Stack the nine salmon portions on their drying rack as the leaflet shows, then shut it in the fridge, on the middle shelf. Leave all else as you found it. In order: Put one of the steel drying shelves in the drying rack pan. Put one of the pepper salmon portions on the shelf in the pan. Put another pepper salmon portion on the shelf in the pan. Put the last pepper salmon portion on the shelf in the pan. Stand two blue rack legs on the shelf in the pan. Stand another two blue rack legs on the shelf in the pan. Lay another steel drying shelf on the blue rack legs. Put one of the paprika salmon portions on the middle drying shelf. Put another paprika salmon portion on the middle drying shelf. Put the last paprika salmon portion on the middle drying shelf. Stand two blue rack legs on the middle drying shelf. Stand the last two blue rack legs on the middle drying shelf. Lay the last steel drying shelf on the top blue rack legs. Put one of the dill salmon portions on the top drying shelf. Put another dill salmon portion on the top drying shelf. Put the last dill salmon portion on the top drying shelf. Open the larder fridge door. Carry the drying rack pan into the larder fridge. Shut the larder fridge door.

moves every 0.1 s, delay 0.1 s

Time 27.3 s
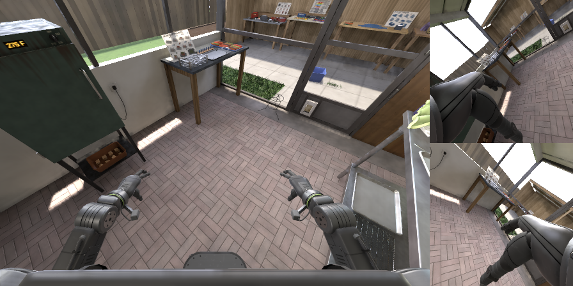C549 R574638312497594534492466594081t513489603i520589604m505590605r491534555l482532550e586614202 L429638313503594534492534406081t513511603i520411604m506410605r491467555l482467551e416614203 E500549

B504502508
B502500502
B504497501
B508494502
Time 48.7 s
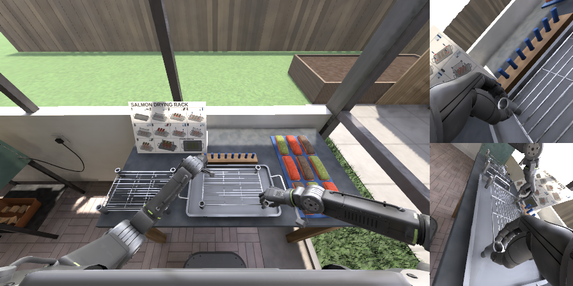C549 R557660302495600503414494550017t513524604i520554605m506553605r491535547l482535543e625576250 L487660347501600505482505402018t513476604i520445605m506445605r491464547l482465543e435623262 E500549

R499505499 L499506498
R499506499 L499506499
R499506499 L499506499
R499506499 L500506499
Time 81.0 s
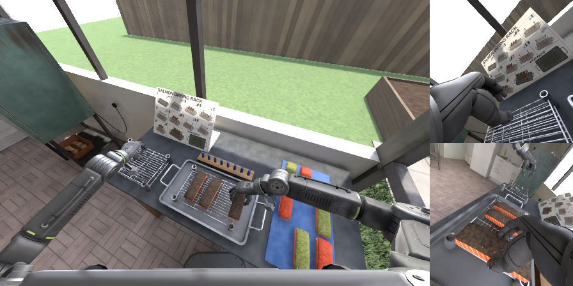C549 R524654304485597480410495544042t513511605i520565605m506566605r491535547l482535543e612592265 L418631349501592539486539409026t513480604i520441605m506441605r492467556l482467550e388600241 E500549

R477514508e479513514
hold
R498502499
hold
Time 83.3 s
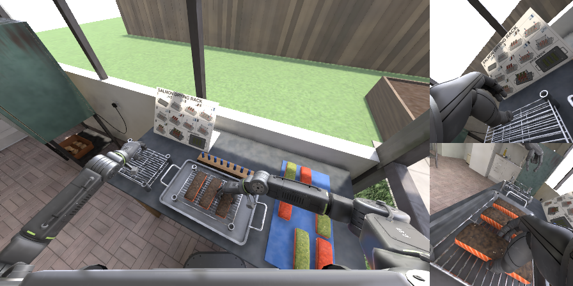C549 R514664308485597481410495544046t514509605i520567605m505567605r491536547l482535543e602600270 L418631349501592539486539409026t513480604i520441605m506441605r492467556l482467550e389600241 E500549

Rt500498500i500503500m500503500
Rt500496500i500504500m500505500r500500502l500499503
Rt499498500m500504500r500499503
Rr500498506l500498505
Ri500501500
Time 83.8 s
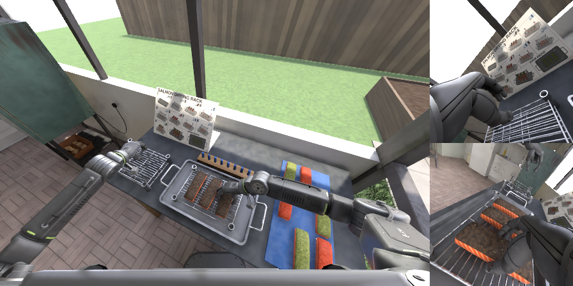C549 R514664308485597481410495544054t513505605i520571605m505572605r491535549l482534545e602600270 L418631349501592539486539409026t513480604i520441605m506441605r492467556l482467550e389600241 E500549

R500490499t500495500i500506500m500505500r500500503l500500502 L501499499
R501475500r500500502l501500501 L502500499
R502466506501503499500t500506500i500493500m500493500r500500502l501500502 L510501501499501500500
R504468516501507499500t500511500i500488500m500488500 L523504503497502500500
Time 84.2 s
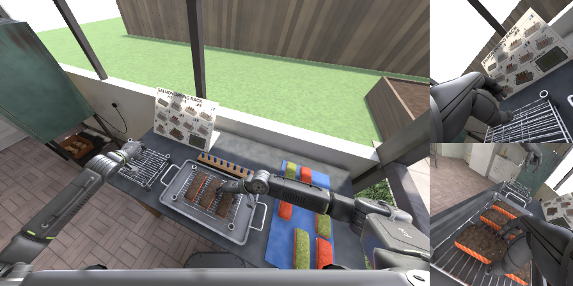C549 R514660308485597481410495544061t513502605i520576605m505576605r492534554l482533548e603599271 L419631349501592539486539409026t513480604i520441605m506441605r492467556l482467550e389600241 E500549

R507478527502512498500i500488500m500488500r500500501 L537508507495503501500
R510487536503515497500t500510500i500493500m500495500 L549511510494504501500
R511493541505517496500t500509500i500495500m500494500 L556512511493505501500
R512495544505519496500t500503500i500496500 L560512511493506501500
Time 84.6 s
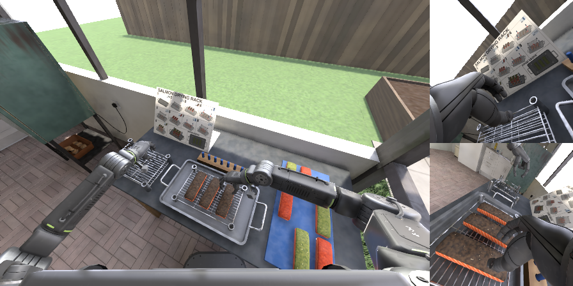C549 R516652317485598485416496554037t513513605i520563605m505564606r492534555l482533550e604596272 L429634352501594534483534407026t513480604i520441605m506441605r492467556l482467550e394605247 E500549

R511496544505519496500t500501500i500499500m500499500 L560513511492506501500
R511496544505519496500t500505499i500496500m500497499 L560513511492505500500
R511497544505519496500t500502500i500499500m500499500 L560513511492505500500
R511496544506520496500t500505499i500497499m500497499 L560513511493505500500
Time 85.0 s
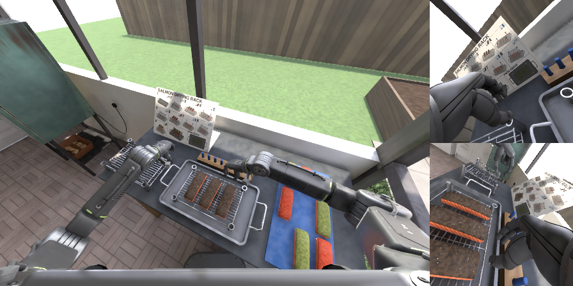C549 R520650332488599493430497571029t513519605i520559605m505560605r492534555l482533550e601597275 L450639355502597525477524406026t513480604i520441605m506441605r492467556l482467550e406612258 E500549

R511496544506520495500t500499500i500501500m501500500 L560513511493506501500
R510496544506519495500i500501500m500501500 L560513511493506501500
R510497544505519495500m500501500 L559513511492505501500
R510497544505519496500 L559513511492505500500
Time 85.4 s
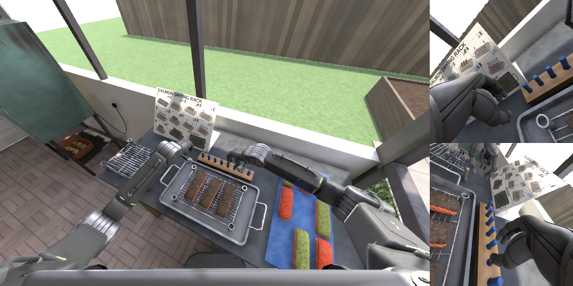C549 R524649349492600501448495586025t513521604i520558605m506559605r492534555l482533550e595599278 L471645359502599515470515406026t513480604i520441605m506441605r492467556l482467550e421615269 E500549

R508497536505516497500e481501515 L548510508494504500500
R505498521e488499510 L529505504497503500500
R502498507502504498500
R499498500
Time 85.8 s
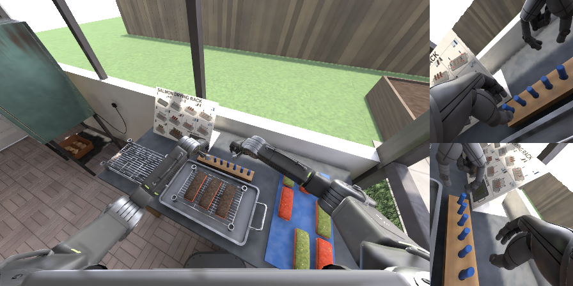C549 R527649362497600506465493593027t513520604i520559605m505559605r492534555l482533550e589600282 L488648362502600507465507406026t513480604i520441605m506441605r492467556l482467550e434614277 E500549

hold
hold
hold
hold
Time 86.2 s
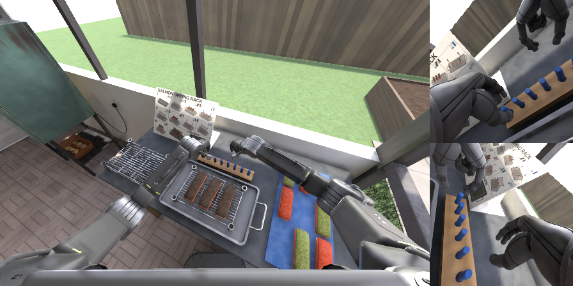C549 R527649362498600507466493594027t513520604i520559605m505559605r492534555l482533550e588600283 L489649363502600507465508407026t513480604i520441605m506441605r492467556l482467550e435614278 E500549

hold
R499499499
hold
hold
B500503498
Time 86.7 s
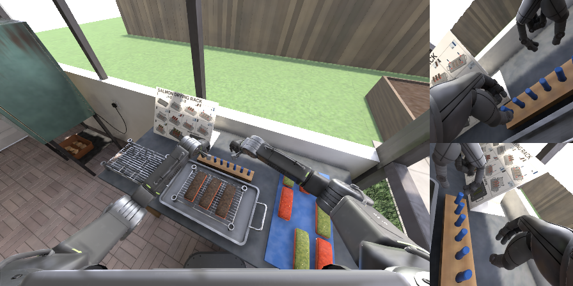C549 R527649362498600507466492594027t513520604i520559605m505559605r492534555l482533550e588600283 L489649363502600507465508407026t513480604i520441605m506441605r492467556l482467550e435614277 E500549

B499511491
B499522481
B499533471
B499543463
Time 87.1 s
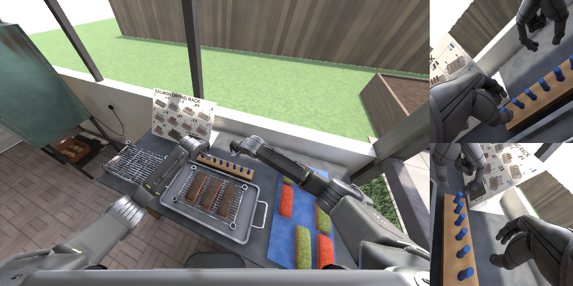C549 R526649362498600507466492594027t513520604i520559605m505559605r492534555l482533550e587600284 L488649362502600507465507407026t513480604i520441605m506441605r492467556l482467550e434614277 E500549

B499552456
B499558451
B499562447
B499563446
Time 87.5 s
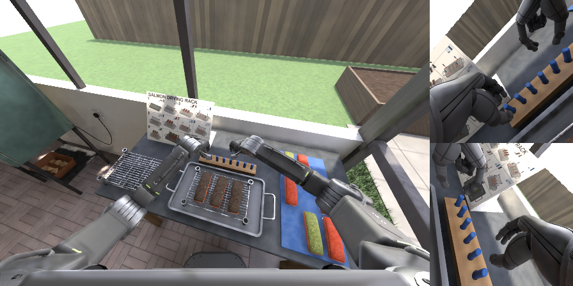C549 R527649363498600507466492594027t513520604i520559605m505559605r492534555l482533550e590600285 L489649363502600507465508407026t513480604i520441605m506441605r492467556l482467550e437614276 E500549

B499562447
B500559450
B500554454
B499546460
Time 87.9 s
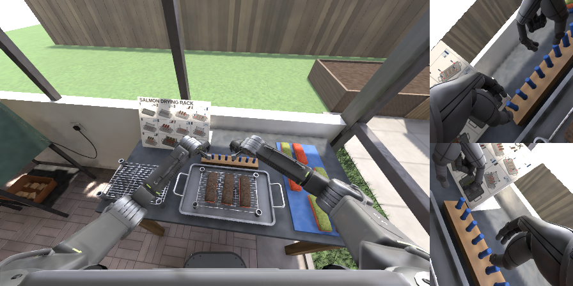C549 R528649363498600507466492594027t513520604i520559605m505559605r492534555l482533550e590600285 L489649363503600507465508407026t513480604i520441605m506441605r492467556l482467550e437614277 E500549

B498537468
B499526477
B500514487
hold
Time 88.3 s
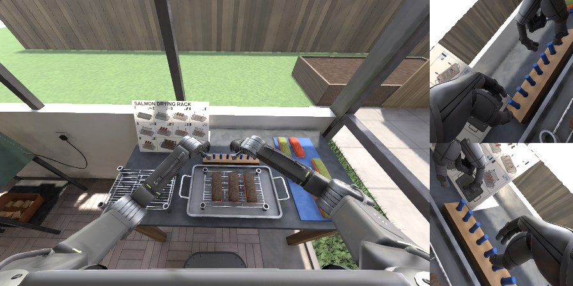C549 R528649363498600507466493594027t513520604i520559605m505559605r492534555l482533550e590600284 L490649363503600507465508407026t513480604i520441605m506441605r492467556l482467550e437614277 E500549

hold
hold
hold
hold
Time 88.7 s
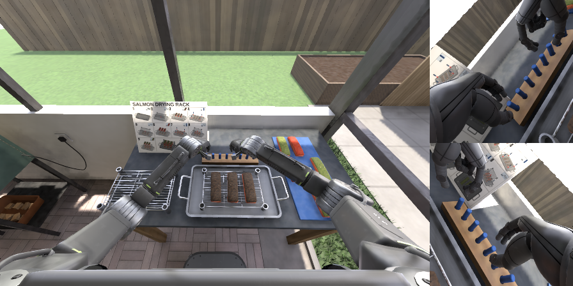C549 R527649362498600507466492594027t513520604i520559605m505559605r492534555l482533550e587600283 L489649362502600507465508407026t513480604i520441605m506441605r492467556l482467550e434614277 E500549

hold
hold
hold
R502509509500501500500 L502509509
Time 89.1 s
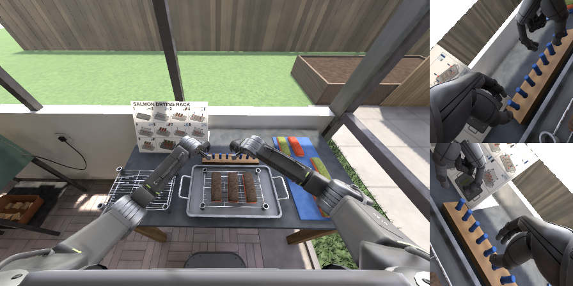C549 R527649362498600507466493594027t513520604i520559605m505559605r492534555l482533550e588600283 L489649363503600507465508407026t513480604i520441605m506441605r492467556l482467550e435614277 E500549

R504518517 L503518518500501500500
R503525518500501501500 L502525519
R502526512500501501500 L501526514
R501526505 L500526506
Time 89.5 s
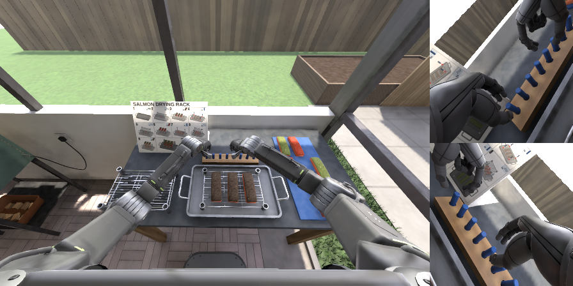C549 R528655368497600507467493594027t513520604i520559605m505559605r492534555l482533550e585600285 L490655368503600507464507407026t513480604i520441605m506441605r492467556l482467550e438613280 E500549

R501524500 L500523501
R500516498 L500515498
L500507498
L500502499
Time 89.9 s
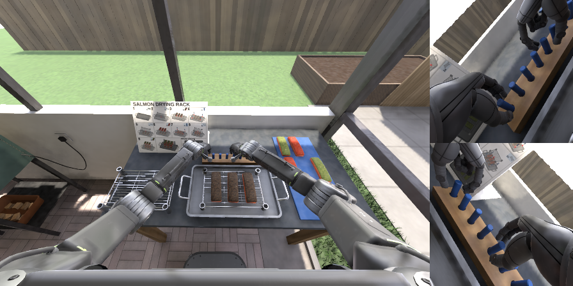C549 R529663368497600507467493594027t513520604i520559605m505559605r492534555l482533550e581603285 L490662369503600507464507407026t513480604i520441605m506441605r492467556l482467550e441613281 E500549

Rt500503500i500498500m500498500 Lt500498500i500503500m500503500
R499499499t500505500i500495500m500496500 Lt500495500i500505500m500505500
Rt500505500m500496500 Li500505500m500505500
Rt500504500i500495500m500496500 Lt500496500i500505500m500505500
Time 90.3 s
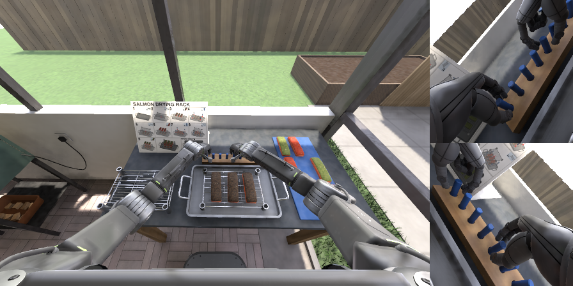C549 R529663368497600507468493594020t513523604i520556605m505556605r492534555l482533550e581603284 L490663369502600507464507407020t513477604i520445605m506445605r492467556l482467550e441613280 E500549

Rt500504500i500495500m500496500 Lt500496500i500505500m500505500
Rt500504500i500495500m500496500 Lt500496500i500505500m500505500
Rt500504500i500495500m500496500 Lt500496500i500505500m500505500
Rt500504500i500495500m500496500 Lt500501500i500505500m500501500
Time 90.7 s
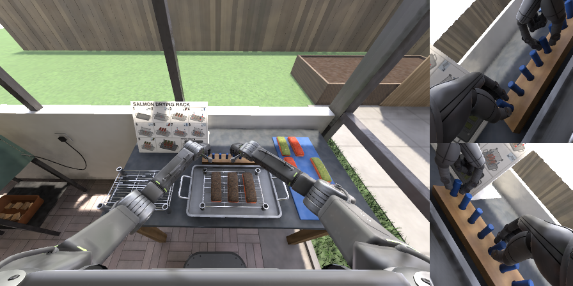C549 R528663368497600507468492594010t513528605i520550605m505552605r492534555l482533550e581603284 L490663369503600507464507407010t513473605i520451605m506450606r492467556l482467550e441613281 E500549

Rt499500500i500494500m500495500 Li500506500
Rt500504498i499498499m500499499 Lt500498500m499502500
Rt501511496i498497498m500498498r500500498l500500499 Lt500491498i499502499m499504499r500500499l500500499
Rt502517494i498496497m499496497l500500498 Lt501486496i499502498m499506497r500500497l500500498
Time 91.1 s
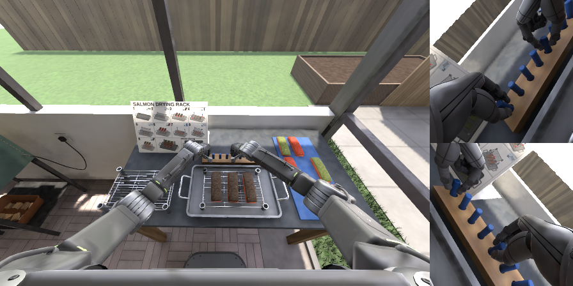C549 R529663368497600507468492594008t513527605i520547606m505549605r492534555l482533550e581603285 L490663369503600507464507407008t513474605i520456606m505451606r492467556l482467550e441613281 E500549

R500496499i499494497m499494497r500500497l501500498 L499496499i499503498m500506497l501500498
R500480499i499493497l501500498 L499480499i499505498m500508497r500500497l501499498
R501464497t501512496r500500498l501500498 L500464497500501500500l501499498
R504459488500497500500m500493497r500500498l500500498 L500459488500503500500t500490497r500500498l500500498
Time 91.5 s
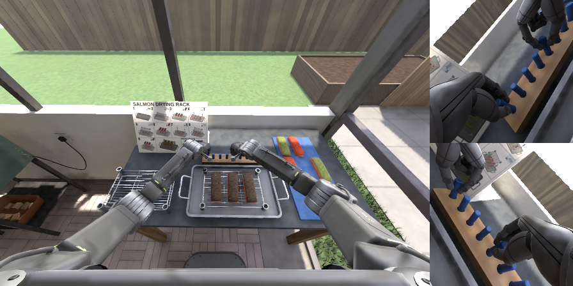C549 R529659368497600507468492594006t513530604i520547605m505550605r492534552l483533547e581602284 L490659369503600507464508407005t513471604i520455605m505451606r492467552l482466547e441613280 E500549

R509465477500494500500r500500498l500500498 L499465477500505500500t500488496i498505498m499509496r500500498l500500498
R515478463500491500500e538488483 L498478463500509500500t500486496i498506498r500500498l500500498
R521489452500488500500t501513496r500500498l500500498 L498490452500512500500t500485495m500510495r500500498
R524497445499486500500 L498497445499514500500i499507497r500499498l500500498
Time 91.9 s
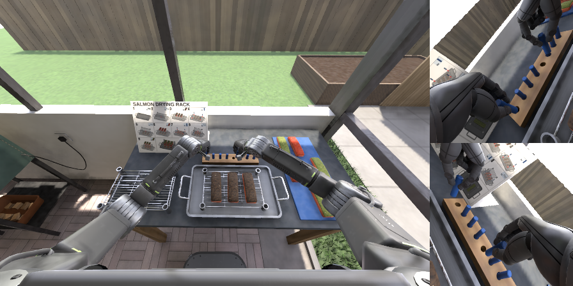C549 R532648360497600508461492592006t513530604i520547605m505550605r492534550l482533545e591599281 L490648361503600508458508410005t513471604i520455605m505452606r492467550l482466545e434614278 E500549

R525500442499485500500 L498500442499515500500l500499498
R525501441499484500500r500501499l500501499 L497500441499515500500r500499499
R524500441499484500500 L497501441499515500500
R524500441499484500500 L498501441499515500500i498505498r500499499
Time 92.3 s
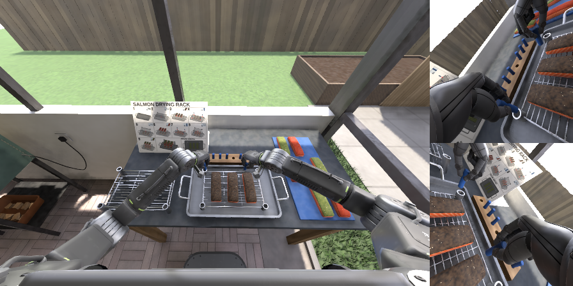C549 R541648341496600507445492583005t513530604i520547605m505550605r492534548l482534544e607594269 L489648341504600507443508419005t513472604i521456605m506452606r492466548l482465543e423617267 E500549

R524500441499485500500 L498501441499515500500
R525501441499485500500r500501499l500501499 L498500442499516500500
R525501442499485500500 L497501442499515500500
R524501443499485500500 L497501443499515499500r499499499
